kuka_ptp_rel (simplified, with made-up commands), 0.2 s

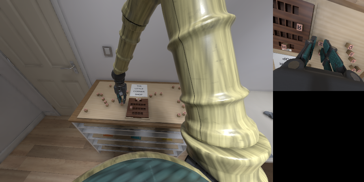R joints 146 -1 12 118 -12 -30 50, 634 -115 91, -1 0 -100, 47 88 0, 24. Torso joints 624. Head -22 41. Camera 129 -32 620, 70 -28 -66, -37 -93 0

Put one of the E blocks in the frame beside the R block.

PTP_REL {A1 -2.64, A2 -2.40, A3 2.25, A4 -5.97, A5 1.12, A6 -3.28, A7 3.26}
